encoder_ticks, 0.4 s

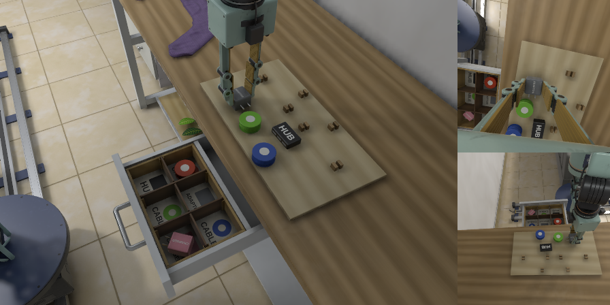R joints 19 49 93 0 38 69, 834 -271 168, 0 0 -100, 100 3 0, 47. Torso joints 154. Base. Camera 495 -850 755, 30 55 -78, 88 -47 0
2260,2605,3101,2050,2485,2836,47,154,0,0,2048

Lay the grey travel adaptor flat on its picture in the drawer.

2262,2599,3101,2054,2491,2831,44,154,0,0,2048
